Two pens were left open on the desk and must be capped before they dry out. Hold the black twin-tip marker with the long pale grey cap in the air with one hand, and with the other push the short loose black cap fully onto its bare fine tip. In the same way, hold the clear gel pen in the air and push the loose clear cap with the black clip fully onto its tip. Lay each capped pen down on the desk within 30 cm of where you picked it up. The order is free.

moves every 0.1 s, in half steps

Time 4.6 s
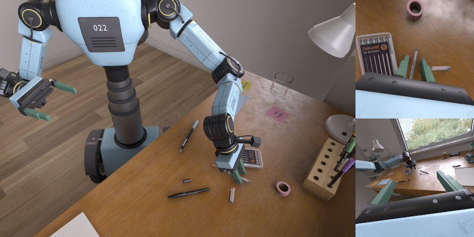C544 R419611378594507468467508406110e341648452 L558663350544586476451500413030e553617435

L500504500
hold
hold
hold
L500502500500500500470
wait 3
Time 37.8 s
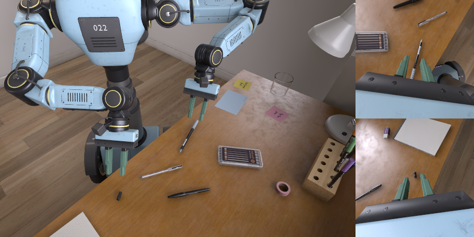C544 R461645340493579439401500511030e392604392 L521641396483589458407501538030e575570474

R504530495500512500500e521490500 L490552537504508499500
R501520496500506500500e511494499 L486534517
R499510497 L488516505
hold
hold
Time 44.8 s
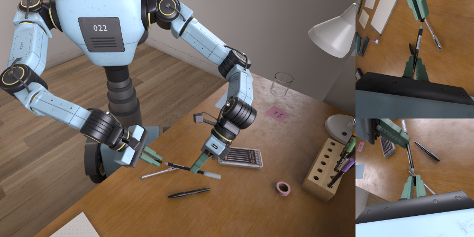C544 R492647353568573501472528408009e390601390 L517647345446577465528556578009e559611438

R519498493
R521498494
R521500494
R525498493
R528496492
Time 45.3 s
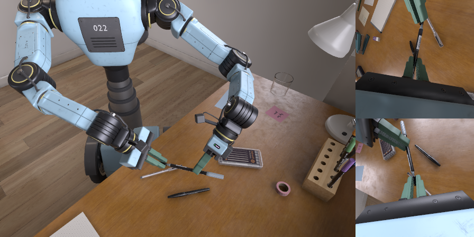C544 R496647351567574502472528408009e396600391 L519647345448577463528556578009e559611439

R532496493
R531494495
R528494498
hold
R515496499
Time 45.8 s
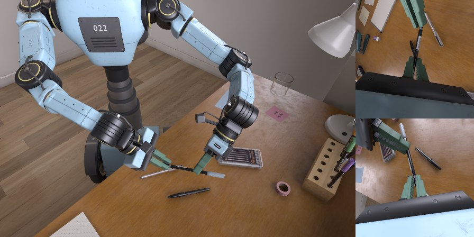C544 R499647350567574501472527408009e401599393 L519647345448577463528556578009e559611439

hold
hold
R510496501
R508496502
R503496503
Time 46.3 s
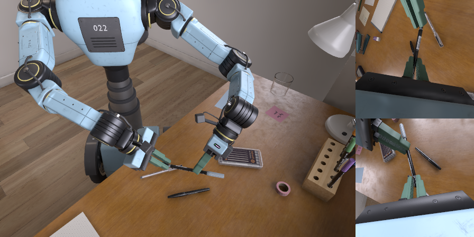C544 R498647350567574501471527408009e400599392 L519647345448577463528556578009e559611439

R498498506
R496498507499500496500
R492500506
R494500504
R495500503
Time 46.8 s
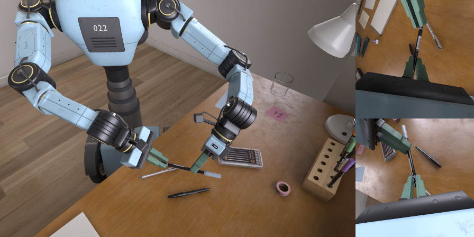C544 R496647351569573501472527408009e396600391 L517647345446576465528556578009e559611438

hold
hold
hold
R503500499
R505500497
R511500497
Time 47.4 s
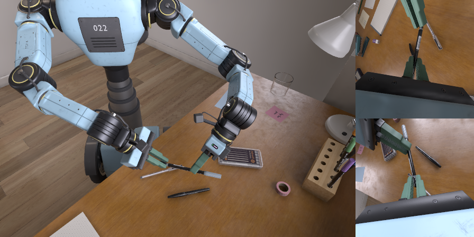C544 R497647351568573501472528408009e396600391 L517647345446577465528556578009e558611438

R516498497
R520496496
R523496495
R523496495 L487500502501502503500
R520496496
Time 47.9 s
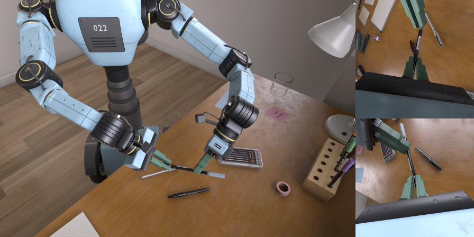C544 R499647350567574502472528408009e401599393 L520647345449577463527556578009e559611439

hold
hold
R513496500
R510496503
R501496504
R494498506
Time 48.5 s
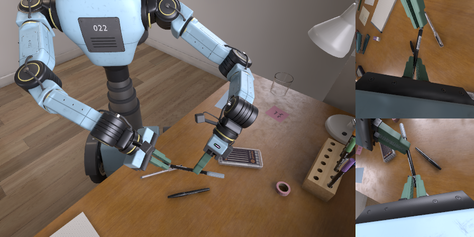C544 R499647350567574501472528408009e400599392 L519647345448577463528556578009e559611439

R489498507
R487500508
R487500506
R488502505
hold
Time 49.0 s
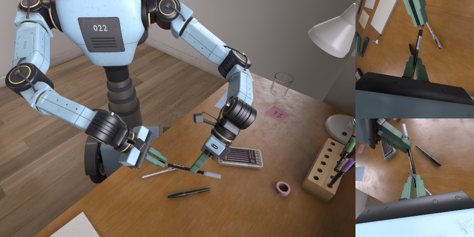C544 R495647352569573501472528408009e394600391 L517647345446577465528555578009e558611438

hold
hold
R496500501
R491500501
R484500503
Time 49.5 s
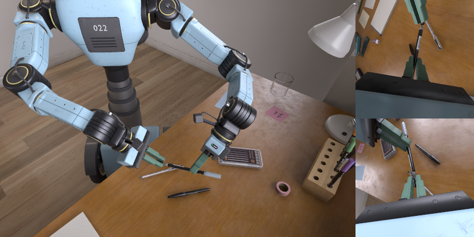C544 R494647352569573501472528408009e392601391 L517647345446577465528556578009e558611438

R480500508
R481502507
R489502503
R496500501
hold
hold
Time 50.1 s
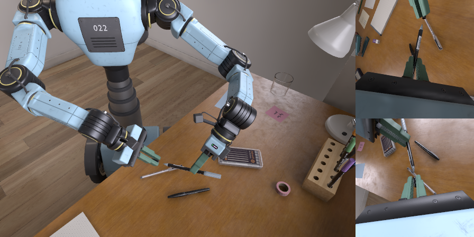C544 R490647353569573501472528408009e388601390 L517647345446577465528555578009e558611438

hold
R500500500498502493500
R500500500496504486500
R498502499494506479500
R500500500494508473500
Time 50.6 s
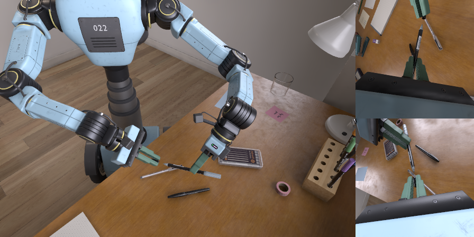C544 R490647353576564496472528408009e383605391 L517647345446577465528556578009e558611438

R501500498493508475500
R500500500494506479500
hold
hold
hold
hold
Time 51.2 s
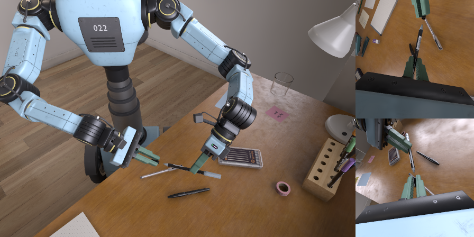C544 R490647353583555491472528408009e378611393 L517647345446577465528555578009e558611438

R505500497
R510500495
R514500494
R514500494
R516500495
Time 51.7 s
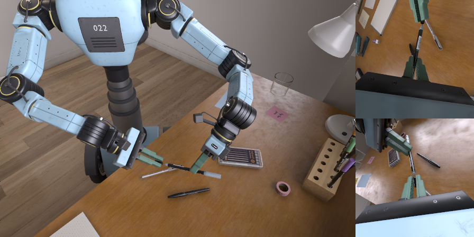C544 R493647352583555491472528408009e382610393 L517647345446577465528555578009e558611438

R516500495
R518500495
R516498495
R514498494
R514498494
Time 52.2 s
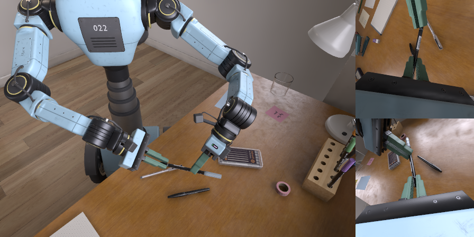C544 R497647351583555492472528408009e387610393 L517647345447577464528556578009e558611438

R516498495
R518496495499500497500
R518496497
R518496497
R516496497
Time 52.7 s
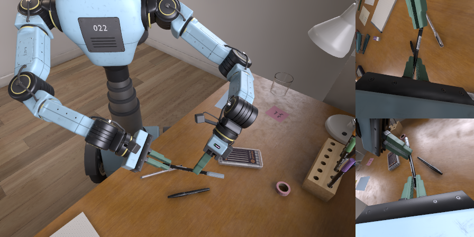C544 R499647350583555492472528408009e390609393 L519647345448577463527556578009e559611439

R515496499
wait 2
R510496501
R508496502
R503496503
R497498503
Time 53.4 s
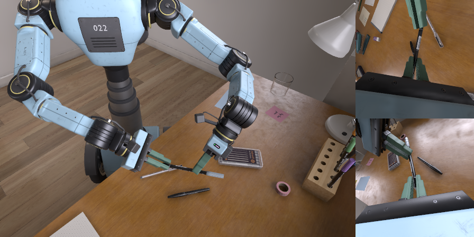C544 R499647350583555492472528408009e389609393 L519646345448577464528556578009e559611438

R492498504
R490500505
R492500504
R493500502
R496500501
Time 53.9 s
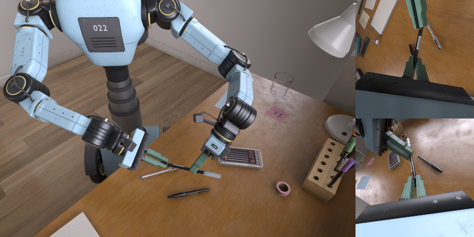C544 R497647351584554491472528408009e386610393 L517647345445576465528556578009e558611438

hold
hold
R500500500
R503500499500500500521
hold
hold
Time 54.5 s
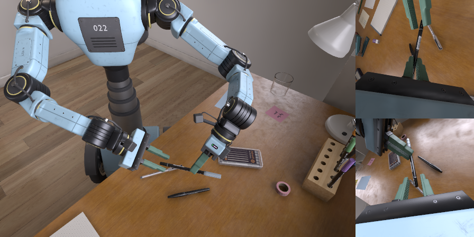C544 R497647351584554491473528408030e386610393 L517647345446577465528555578009e558611438

L500500500
hold
R493498502
R484494503 L502500501
R469488505 L515496500
R457484509 L530494499500498500500
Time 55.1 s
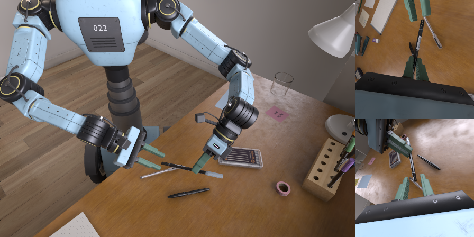C544 R492645352584554491472528408030e382610392 L519646345446577465528555578009e559611438

R450484511 L544488501503490503500
R448484513 L548484507509480505500
R448482511e440482496 L543484516513472506500
R448480511e442482498 L535486522513468506500
R448480511e446490504 L527488528515468507500
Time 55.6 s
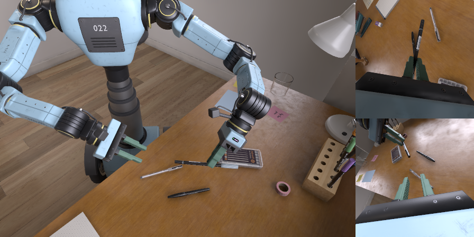C544 R478640355584554491472528408030e366607391 L530643349451577460506549587009e563607444

R453484510 L519488533515466507500
R466488508 L513488538515466507500
R479492506 L509490543515466507500
R489496501 L504492545514466509500
R496500499 L499494548514466509500
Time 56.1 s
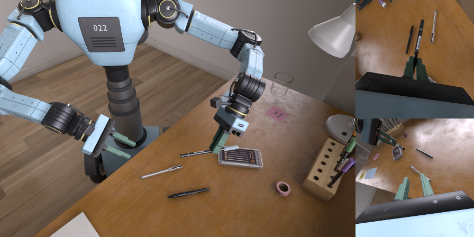C544 R471638356584554491472528408030e357606393 L533640360459580456474537589009e570600456

L496496551514466509500
L492498552515466507500
L489500553517466507500
L487504555517466507500
L483510553514466509500
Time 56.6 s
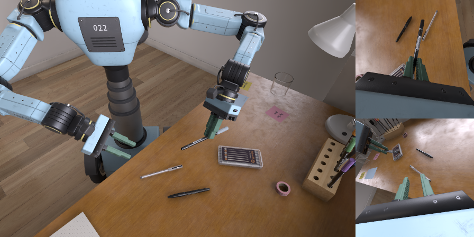C544 R471638356584554491473528408030e358606393 L531640373468583455447524582009e575587468

L481512553514466509500
L482516551515466507500
L480520550515466507500
L478528548517464507500
L478530543517464507500
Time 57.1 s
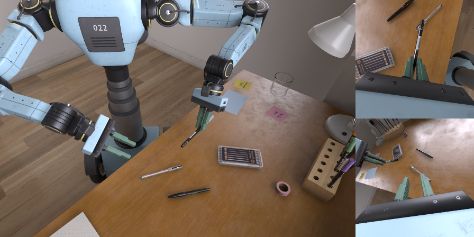C544 R471638356584554491473528408030e358606393 L525645387476587457423510563009e576578473

L477538539514466509500
L478544535512468508500
L478554531511476506500
L478558522506486502500
L483552513
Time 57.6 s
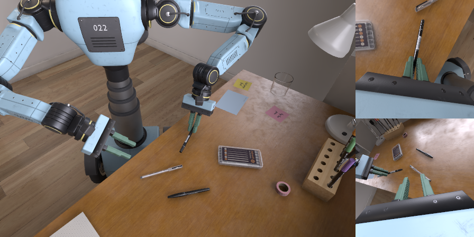C544 R472638356584554491473528408030e358606393 L518659396482590460409500542009e575584472

L489540507
L494526504
L497514501
L498506499
hold
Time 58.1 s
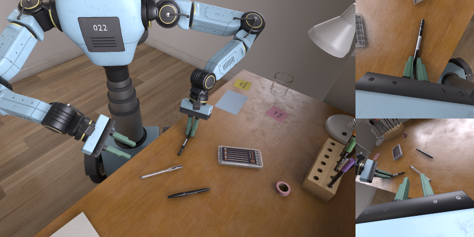C544 R471638356584554491473528408030e358606393 L517663396482590459409500542009e575589471

hold
hold
L500502500502500501521
hold
L502500501
hold
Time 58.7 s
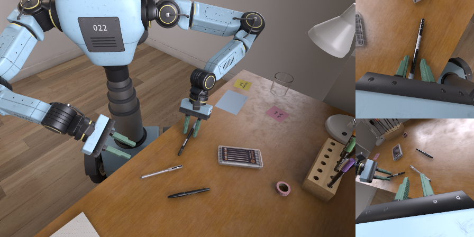C544 R471638356584554491473528408030e358606393 L517664397481590460409500542030e575589471

L503492499
L500478500
L499452502
L501422504
L503404509500500500525
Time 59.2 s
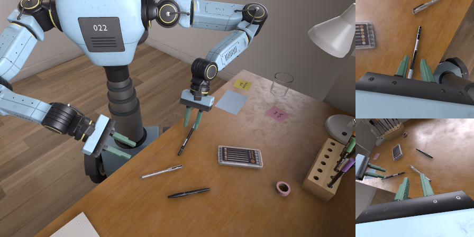C544 R472638356584554491473528408030e358606393 L517651397481590460409500542030e575582472

L505402516
L508418520
L509444518
L506472513
R500500500 L503490505
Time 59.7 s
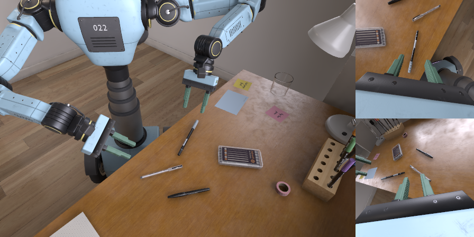C544 R471638356584554491473528408030e358606393 L519635401482590460409500542055e574562478

hold
hold
hold
hold
hold
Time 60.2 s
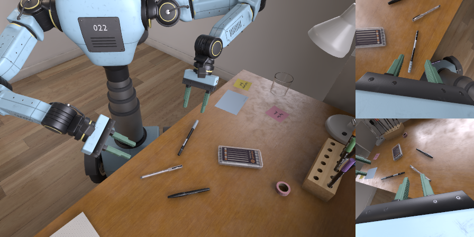C544 R471638356584554491473528408030e357606393 L519635401481590460409500542055e574562479

hold
hold
hold
hold
hold
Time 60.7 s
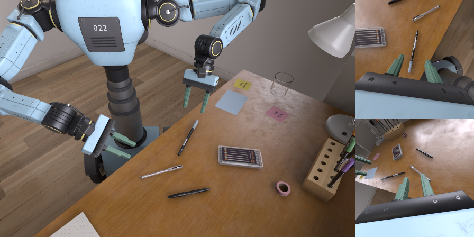C544 R471638356584554491473528408030e357606393 L519635401481590460409500542055e574562479

done
